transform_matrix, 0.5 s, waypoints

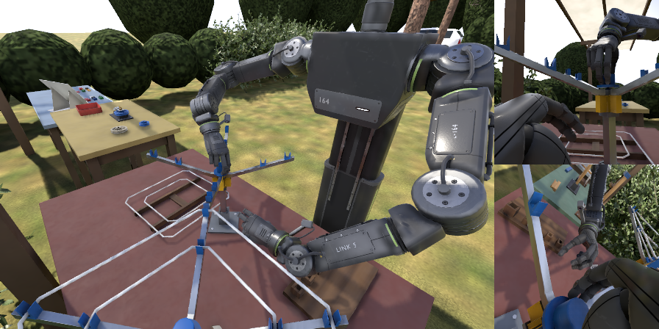R 401 -236 250, 3 -2 -100, 24 97 -1, 37, tips 12 15 105, 20 64 106, 6 64 105, -8 34 54, -18 33 49. L 423 -67 160, -41 -74 -53, -52 67 -53, 40, tips 12 -13 105, 20 -66 105, 5 -65 105, -9 -34 55, -18 -33 50. Base. Camera 774 274 641, -59 -62 -52, -72 69 1
right matrix: -0.969 0.244 0.033 0.401 0.244 0.970 -0.015 -0.236 -0.036 -0.007 -0.999 0.250; gripper: 0.037; thumb: 0.012 0.015 0.105; index: 0.020 0.064 0.106; middle: 0.006 0.064 0.105; ring: -0.008 0.034 0.054; little: -0.018 0.033 0.049
left matrix: -0.745 -0.525 -0.412 0.423 -0.059 0.667 -0.742 -0.067 0.664 -0.529 -0.528 0.160; gripper: 0.040; thumb: 0.012 -0.013 0.105; index: 0.020 -0.066 0.105; middle: 0.005 -0.065 0.105; ring: -0.009 -0.034 0.055; little: -0.018 -0.033 0.050
base: 0.000 0.000 0.000

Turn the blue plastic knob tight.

right matrix: -0.784 -0.619 0.042 0.403 -0.620 0.785 0.004 -0.231 -0.036 -0.023 -0.999 0.253; thumb: 0.013 0.014 0.105; ring: -0.008 0.034 0.055
left matrix: -0.745 -0.524 -0.412 0.423 -0.059 0.667 -0.742 -0.067 0.664 -0.529 -0.528 0.160; thumb: 0.013 -0.012 0.105; index: 0.019 -0.066 0.105; little: -0.018 -0.033 0.049
